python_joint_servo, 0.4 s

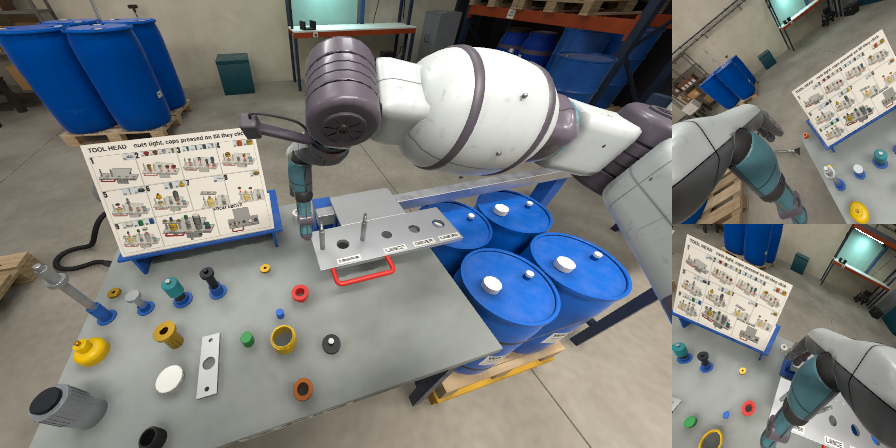R joints 112 45 -74 131 64 -91 87, 599 -46 331, -9 15 -98, 99 -2 -10, 119, tips 21 -13 152, 30 130 154, 6 130 155. L joints 60 78 -3 109 76 -86 20, 635 544 434, 1 0 -100, -100 -1 -1, 119, tips 21 14 152, 30 -130 154, 6 -130 154. Torso joints 430. Base. Head -14 44. Camera 218 -20 648, 70 -18 -69, -24 -97 0
right.servo_j([1.962, 0.787, -1.296, 2.282, 1.116, -1.597, 1.512])
right.gripper.move(0.119)
right.move_thumb(0.021, -0.013, 0.152)
right.move_index(0.030, 0.130, 0.154)
right.move_middle(0.006, 0.130, 0.155)
left.servo_j([1.046, 1.368, -0.052, 1.910, 1.329, -1.505, 0.349])
left.gripper.move(0.119)
left.move_thumb(0.021, 0.014, 0.152)
left.move_index(0.030, -0.130, 0.154)
left.move_middle(0.006, -0.130, 0.154)
torso.move(0.430)
base.move(0.000, 0.000, 0.000)
head.move(-0.246, 0.766)

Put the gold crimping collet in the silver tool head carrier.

right.servo_j([2.060, 0.706, -1.395, 2.285, 1.085, -1.635, 1.542])
left.servo_j([1.049, 1.368, -0.050, 1.910, 1.331, -1.506, 0.350])
left.move_thumb(0.021, 0.013, 0.152)
torso.move(0.429)
